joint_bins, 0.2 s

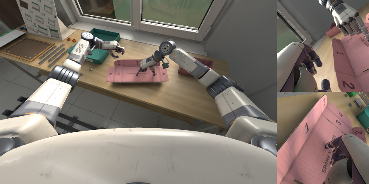R joints 57 29 -60 86 -95 72 135, 545 -49 12, 1 0 -100, 0 100 0, 72, tips 15 -13 122, 15 105 124, 6 44 74, -10 40 66, -21 39 60. L joints 63 19 -38 34 110 -85 -89, 676 125 59, 2 -53 -85, -3 85 -53, 17, tips 17 -24 107, 17 -69 108, 6 -43 75, -10 -40 66, -22 -39 59. Torso joints 552. Base. Head 0 60. Camera 111 0 516, 50 0 -87, 0 -100 0

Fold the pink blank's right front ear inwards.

128 128 128 129 128 128 129 152 128 128 128 128 128 128 128 128 128 128 128 128 128 128 128 117 131 130 139 127 132 127 46 128 128 128 128 128 128 128 128 128 128 128 128 128 128 128 128 128 128 128 128 128
